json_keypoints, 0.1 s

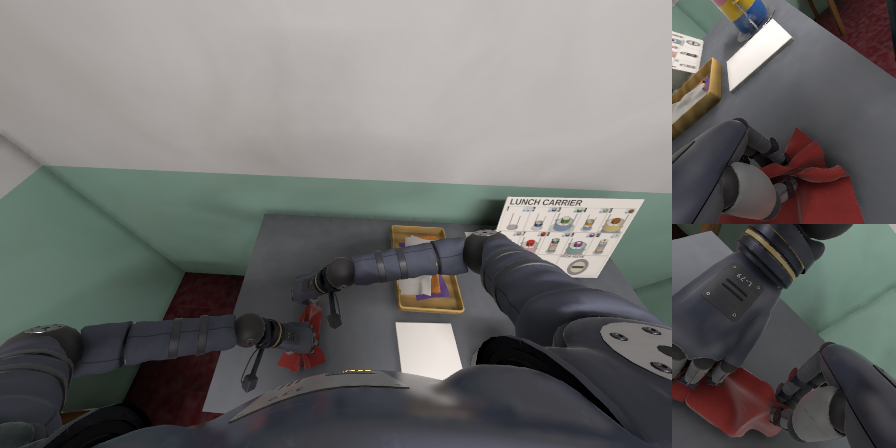R 340 39 89, 4 -5 -100, 14 99 -4, 0, tips 14 38 125, 20 53 126, 4 50 126, -12 47 122, -27 49 110. L 223 73 28, 0 0 -100, 17 99 0, 0, tips 16 -44 122, 21 -58 126, 4 -58 125, -12 -53 122, -28 -55 109. Base. Head -9 54. Camera 122 -11 785, 58 -9 -81, -15 -99 0
{"right": {"points": [334.5, 45.5, 208.4, 338.2, 29.5, 89.2, 341.1, 49.2, 88.3], "thumb": [14.0, 38.4, 125.0], "index": [20.0, 52.6, 126.0], "middle": [4.3, 50.3, 125.5], "ring": [-12.5, 46.9, 122.0], "little": [-27.3, 49.2, 109.6]}, "left": {"points": [222.3, 73.1, 147.7, 224.4, 82.4, 27.7, 221.0, 62.7, 27.7], "thumb": [16.2, -44.2, 122.0], "index": [21.3, -58.0, 125.7], "middle": [3.7, -58.5, 125.1], "ring": [-12.5, -53.4, 121.9], "little": [-27.9, -55.3, 109.4]}, "base": [0.0, 0.0, 0.000], "head": [-0.150, 0.950]}

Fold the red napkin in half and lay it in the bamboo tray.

{"right": {"points": [336.7, 45.3, 210.3, 340.1, 29.2, 91.0, 343.3, 49.0, 90.2], "thumb": [17.1, 59.4, 117.0], "index": [19.6, 41.0, 121.6], "middle": [4.7, 44.4, 123.0], "ring": [-12.5, 46.8, 122.0], "little": [-27.2, 49.2, 109.6]}, "left": {"points": [221.3, 72.3, 156.6, 223.4, 81.6, 36.6, 219.9, 62.0, 36.6], "thumb": [17.3, -54.4, 118.1], "index": [20.3, -48.2, 121.7], "middle": [3.9, -55.1, 123.8], "ring": [-12.5, -54.0, 121.8], "little": [-27.8, -55.3, 109.4]}, "head": [-0.150, 0.947]}
